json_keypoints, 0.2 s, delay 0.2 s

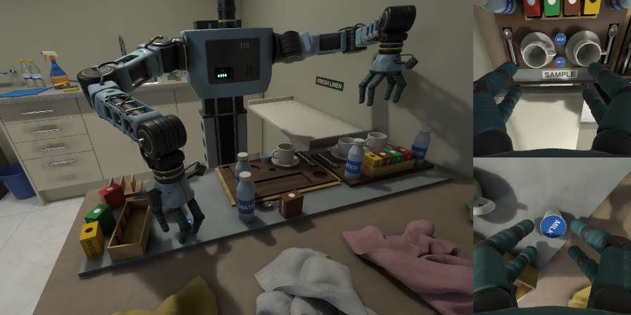R 555 -274 43, 0 0 -100, 83 56 0, 40, tips 19 -28 131, 19 28 132, -19 28 131, -19 -28 131. L 390 397 223, 0 0 -100, -5 -100 0, 79, tips 19 48 131, 19 -47 132, -19 -48 131, -19 48 131. Base. Camera 984 -259 420, -86 25 -45, 30 95 -4
{"right": {"points": [555.0, -274.0, 162.9, 530.4, -291.2, 42.9, 579.8, -257.4, 42.9], "thumb": [18.5, -27.8, 131.4], "index": [18.6, 28.2, 131.6], "middle": [-18.6, 28.2, 131.4], "ring": [-18.6, -27.9, 131.4]}, "left": {"points": [389.5, 397.1, 342.5, 387.5, 347.8, 222.4, 392.2, 447.0, 222.7], "thumb": [18.6, 48.2, 131.2], "index": [18.6, -47.4, 131.6], "middle": [-18.6, -48.1, 131.3], "ring": [-18.6, 47.7, 131.2]}, "base": [0.0, 0.0, 0.000]}

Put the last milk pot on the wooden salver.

{"right": {"points": [554.9, -273.5, 160.3, 535.1, -287.4, 40.3, 575.3, -259.8, 40.4], "thumb": [18.5, -21.8, 131.4], "index": [18.6, 22.2, 131.6], "middle": [-18.6, 22.2, 131.4], "ring": [-18.6, -21.8, 131.4]}, "left": {"points": [389.4, 396.9, 342.5, 387.4, 347.6, 222.4, 392.1, 446.9, 222.7], "thumb": [18.6, 48.2, 131.8], "index": [18.6, -46.9, 131.4], "middle": [-18.6, -48.4, 131.3], "ring": [-18.6, 48.4, 131.2]}}
